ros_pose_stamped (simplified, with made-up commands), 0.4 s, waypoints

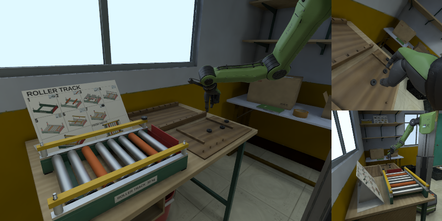R 278 -482 156, -6 -9 -99, -56 -82 10, 26, tips 15 18 125, 15 75 125, 7 44 74, -10 40 66. Base. Camera 501 394 445, 1 -94 -34, -100 -2 4
pose: {position: {x: 0.2779, y: -0.4822, z: 0.1563}, orientation: {x: 0.954, y: -0.294, z: -0.015, w: 0.050}}
gripper: {position: 0.0261}
thumb: {thumb_x: 0.0151, thumb_y: 0.0181, thumb_z: 0.1247}
index: {index_x: 0.0148, index_y: 0.0747, index_z: 0.1249}
middle: {middle_x: 0.0067, middle_y: 0.0437, middle_z: 0.0737}
ring: {ring_x: -0.0098, ring_y: 0.0403, ring_z: 0.0656}
base: {forward: 0.0000, left: 0.0000, turn_left: 0.000}

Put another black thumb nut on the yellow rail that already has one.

pose: {position: {x: 0.2839, y: -0.5007, z: 0.1080}, orientation: {x: 0.998, y: -0.063, z: -0.014, w: 0.010}}
gripper: {position: 0.0258}
thumb: {thumb_x: 0.0156, thumb_y: 0.0180, thumb_z: 0.1246}
index: {index_x: 0.0148, index_y: 0.0748, index_z: 0.1249}
middle: {middle_x: 0.0067, middle_y: 0.0437, middle_z: 0.0738}
ring: {ring_x: -0.0098, ring_y: 0.0403, ring_z: 0.0657}
